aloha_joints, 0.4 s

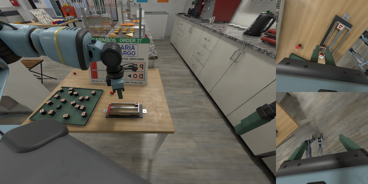R joints 138 52 -80 123 -68 104 -106, 400 -220 214, 0 0 -100, 0 -100 0, 110. L joints -30 130 61 115 103 -77 6, 470 249 93, 1 0 -100, -80 -61 -1, 19. Torso joints 337. Base. Camera 211 33 439, 64 29 -71, 41 -91 0
[-0.526, 2.266, 1.064, 2.011, 1.794, -1.338, 0.111, 0.17, 2.416, 0.907, -1.390, 2.139, -1.190, 1.814, -1.847, 1.00, 0.337, 0.000, 0.000, 0.000]

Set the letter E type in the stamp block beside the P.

[-0.584, 2.428, 1.123, 1.988, 1.804, -1.303, 0.012, 0.12, 2.414, 0.906, -1.391, 2.140, -1.191, 1.812, -1.846, 1.00, 0.338, 0.000, 0.000, 0.000]
